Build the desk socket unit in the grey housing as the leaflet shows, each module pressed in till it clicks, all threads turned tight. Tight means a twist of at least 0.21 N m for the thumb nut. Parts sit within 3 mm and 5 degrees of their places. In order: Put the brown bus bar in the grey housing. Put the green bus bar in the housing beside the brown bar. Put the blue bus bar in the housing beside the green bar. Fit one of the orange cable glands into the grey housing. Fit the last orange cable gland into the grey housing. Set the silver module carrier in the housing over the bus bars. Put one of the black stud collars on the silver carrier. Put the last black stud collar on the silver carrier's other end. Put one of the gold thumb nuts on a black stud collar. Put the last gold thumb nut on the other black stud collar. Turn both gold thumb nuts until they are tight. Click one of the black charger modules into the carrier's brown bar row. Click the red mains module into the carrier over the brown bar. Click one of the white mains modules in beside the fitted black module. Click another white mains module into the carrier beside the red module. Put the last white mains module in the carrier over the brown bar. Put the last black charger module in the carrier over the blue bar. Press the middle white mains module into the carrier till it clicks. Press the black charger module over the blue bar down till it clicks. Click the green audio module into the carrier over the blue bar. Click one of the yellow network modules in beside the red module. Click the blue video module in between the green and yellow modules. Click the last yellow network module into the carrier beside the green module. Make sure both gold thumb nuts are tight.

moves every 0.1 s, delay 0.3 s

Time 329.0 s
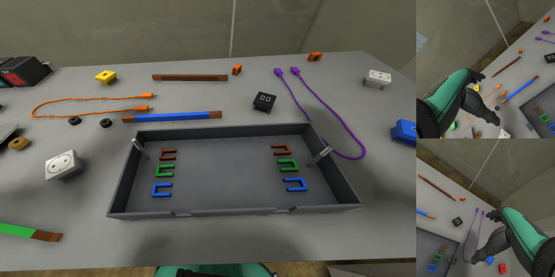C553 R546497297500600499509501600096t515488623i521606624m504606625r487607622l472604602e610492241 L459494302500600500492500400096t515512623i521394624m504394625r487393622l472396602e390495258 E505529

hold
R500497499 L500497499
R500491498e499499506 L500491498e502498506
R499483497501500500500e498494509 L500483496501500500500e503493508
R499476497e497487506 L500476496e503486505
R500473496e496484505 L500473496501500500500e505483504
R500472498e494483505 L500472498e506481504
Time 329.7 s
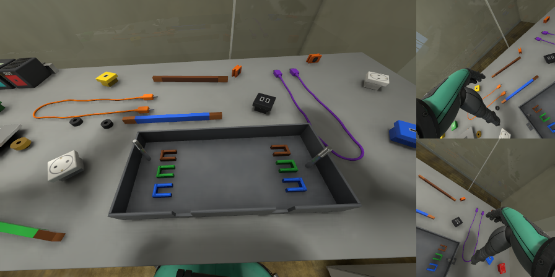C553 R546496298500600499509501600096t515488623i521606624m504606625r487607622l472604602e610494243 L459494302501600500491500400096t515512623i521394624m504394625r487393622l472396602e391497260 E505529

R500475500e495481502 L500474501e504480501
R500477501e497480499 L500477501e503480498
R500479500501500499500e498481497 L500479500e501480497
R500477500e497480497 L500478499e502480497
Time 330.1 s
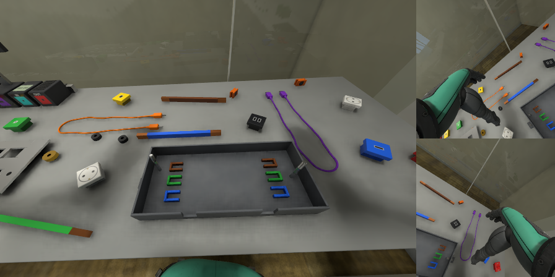C549 R546498303499600500509500600096t515488623i521606624m504606625r487607622l472604602e609501252 L460496308501600501491501400096t515512623i521394624m504394625r487393622l472396602e393504269 E505529

R500479500500500500500e497482497 L500479500e502481497
R500483500e498485498 L500483501e502484497
R500485501e498486498 L500484501e501485498
R500481501e497483498 L500480500e502483498
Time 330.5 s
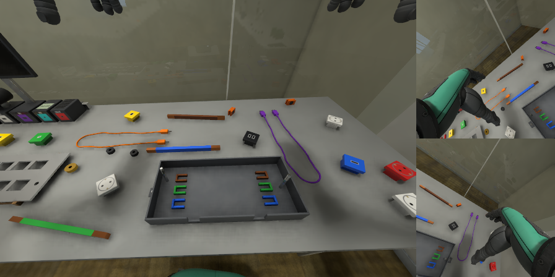C545 R547503310500600501509499600096t515488623i521606624m504606625r487607622l472604602e608506258 L461500314501600501491501400096t515512623i521394624m504394625r487393622l472396602e395508274 E505529

R500478500e496481498 L500478500e503481498
R500478500e496482499 L500478500e504481498
R500478501e495482500 L501478501e504481498
R500480502499500500500e495483500 L501480502e504483499
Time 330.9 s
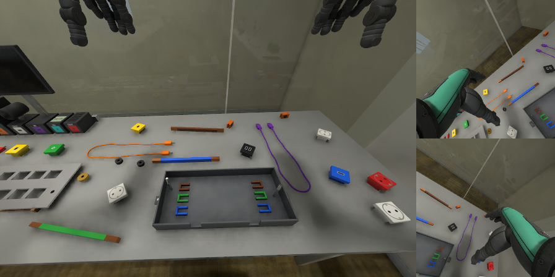C542 R547506315500600500509500600096t515488623i521606624m504606625r487607622l472604602e607511262 L461504320501600501491501400096t515512623i521394624m504394625r487393622l472396602e397513278 E505529

R500484502e496486500 L500484503499500500500e503486499
R501490502e497492502 L500490503e503491501
R500496502e495502504 L500496502e503498502
Le503503503
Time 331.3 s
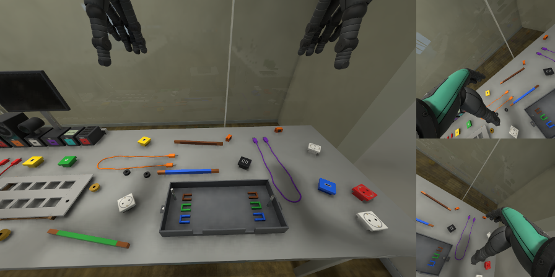C539 R548511322500600500509500600096t515488623i521606624m504606625r487607622l472604602e606517268 L462508326501600501491501400096t515512623i521394624m504394625r487393622l472396602e399518284 E505529

R500499501
hold
hold
hold
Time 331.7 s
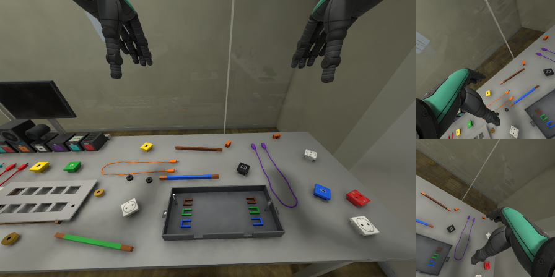C538 R548514324500600500509500600096t515488623i521606624m504606625r487607622l472604602e605521271 L462512329501600500491500400096t515512623i521394624m504394625r487393622l472396602e400521286 E505529

hold
Li501500500r500516501l500505502
Li502500500m501500500r500544493l502529507
Li502500500m502500500r502562465l506558491
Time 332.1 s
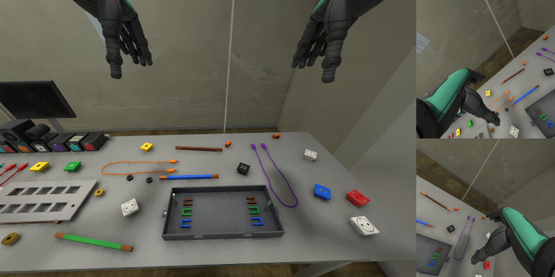C538 R549514324500600500509500600096t515488623i521606624m504606625r487607622l472604602e605520271 L462512329500600500491500400096t515512623i521394624m504394625r487393622l472396602e400522287 E505529

Lr503547448l507558463
Lr502519457l505532455
Lr501503481l501507467
Ll500500490
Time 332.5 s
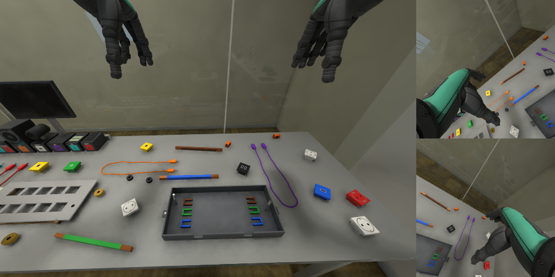C538 R549514324500600500509500600096t515488623i521606624m504606625r487607622l472604602e605520271 L462512329500600500491500400096t515512623i523394624m505394625r488451601l475443603e400521287 E505529

Lr500500498l501500498
Lr500500498l500500498
Ri501500500m501500500r500484501l500495502 Lr500500498l500499497
Ri502500500r500456492l502471507 Lr500500498l500500498
Ri502500500m502500500r502438465l506442491 Lr500500498l500500499
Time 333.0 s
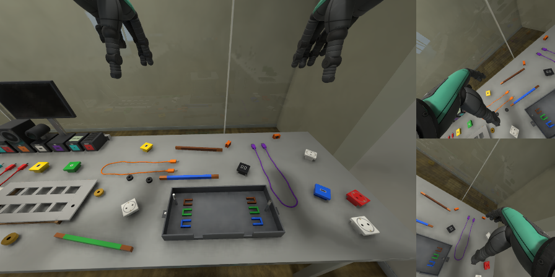C538 R549514324500600500509500600096t515488623i521606624m504606625r487607622l472604602e605520271 L462512329500600500491500400096t515512623i523394624m506394625r490460569l479462562e400521287 E505529

Rr503453448l507442463
Rr502479458l505468455
Rl501493470
Rl500501487
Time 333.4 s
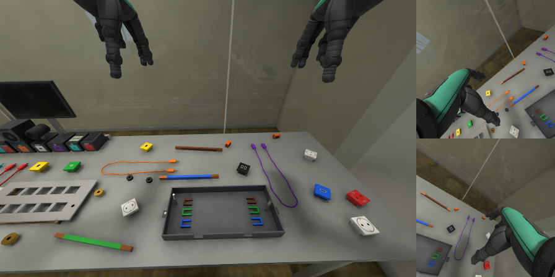C538 R549514324500600500509500600096t515488623i523605624m506606625r488549600l475557603e605520271 L462512329500600500491500400096t515512623i523394624m506394625r490460567l479461560e400521287 E505529

Rr500500498
Rr500500498l500501497 B499497506
Rr500500498l500500499 B498492517
Rr500500498 B497484533
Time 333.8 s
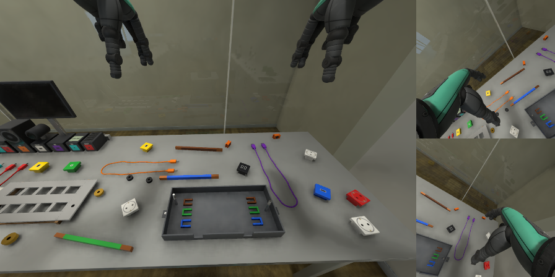C538 R549514324500600500509500600096t515488623i523606624m506606625r490539570l479539562e605520271 L462512329500600500491500400096t515512623i523394624m506394625r490460566l478461560e400521287 E505529

B496477547
Rr500501499 B494470559
B493466568
B493463574
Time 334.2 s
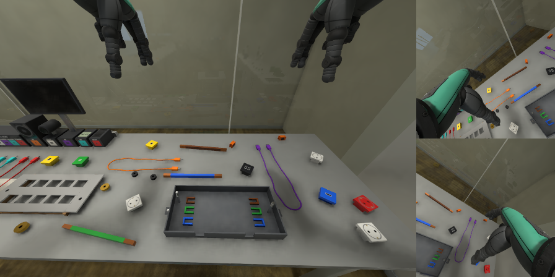C538 R549514324500600500509500600096t515488623i523606624m506606625r490539567l478539560e605520269 L462512329501600500491500400096t515512623i523394624m506394625r490460566l478461560e401521289 E505529

B494462577
B494463577
B494465573
B494468566
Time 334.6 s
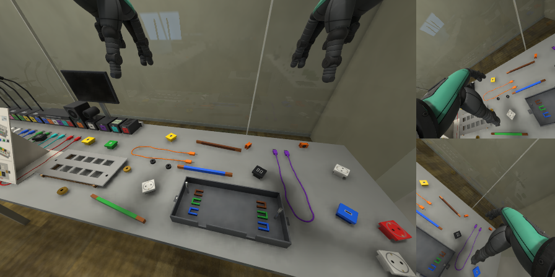C537 R549514324500600500509500600096t515488623i523606624m506606625r490540566l478539560e604520269 L462512329501600500491500400096t515512623i523394624m506394625r490460566l478461560e401521290 E505529

L499500500 B495472556
B496478544
B497485530
B498493515
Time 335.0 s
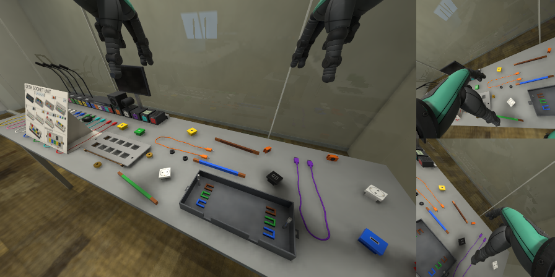C537 R549514324500600500509500600096t515488623i523606624m506606625r490540566l478539560e604520269 L462512329500600500491500400096t515512623i523394624m506394625r490460566l478461560e400521289 E505529

hold
hold
hold
hold
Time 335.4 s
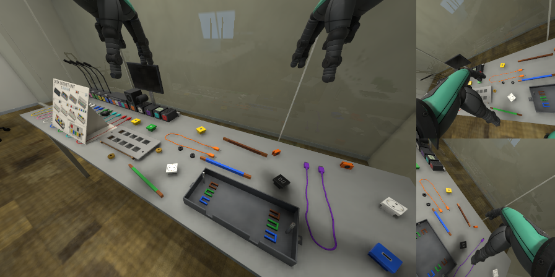C537 R549514324500600500510500600096t515488623i523606624m506606625r490540566l478539560e604520271 L462512329500600500491500400096t515512623i523394624m506394625r490460566l478461560e400521287 E505529

hold
R500510509500502500500t500504501i500493501m500496500e502498497 L494512501500504500500t500496501i501507501m500504500e487506491
R498522521500505500500t500510501i500487501m500490500e504496495 L485527504500509500500t500490501i501513501m500510500e476517483
R497535534500508500500t500511501i501486501m500488500e501500499 L476544507500513500500t500489501i500514501m500512500e466529473
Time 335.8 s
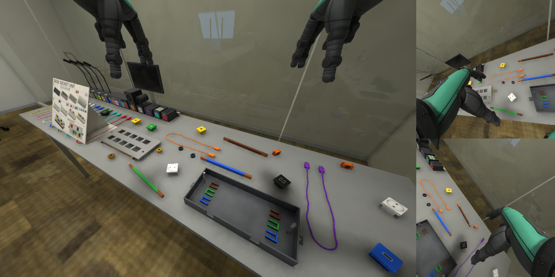C538 R549514324500600500509500600096t515488623i523606624m506606625r490540566l478539560e605520271 L462512329500600500491500400096t515512623i523394624m506394625r490460566l478461560e400521287 E505529

R496543542500510500500t500513500i501489500m500488500e495508507 L472554509500516500500t500487500i500512500m500512500e463534465
R496549547500512500500t500512500i500489500m500488500e490514514 L471561509500517500500t500488500i500511500m500512500e463530456
R496551547501512500500t500513500i500489500m500488500e486517517 L472563508499517500500t500487500i500511500m500512500e467521452
R497550547501512500500t500513500i500489500m500488500e483517518 L474563507499516500500t500487500i500511500m500512500e473514453
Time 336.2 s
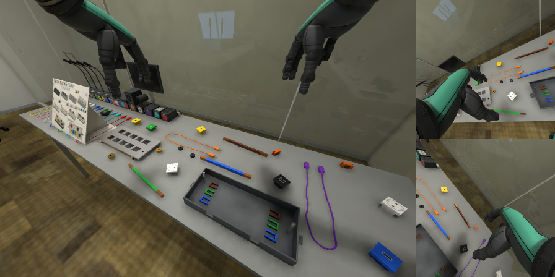C537 R548524334500600499517501598080t515498624i524591626m506595625r490540566l478539560e605520270 L456524331500600500478500403080t515502624i524409626m506405625r490460566l478461560e392528281 E505529

R497550547501512500500t500512500i500488500m500488500e480516518 L475563506500514499500t500488500i500512500m500512500
R497552546501511500500t500510500i500488500m500488500 L478565505500513499500t500490500i500512500m500512500
R496552545501511500500t500509500i500489500m500488500 L480565506500512500500t500491500m500512500
R496555543501511500500t500509500i500494500m500495500 L483567505500510500500t500491500i500506500m500505500
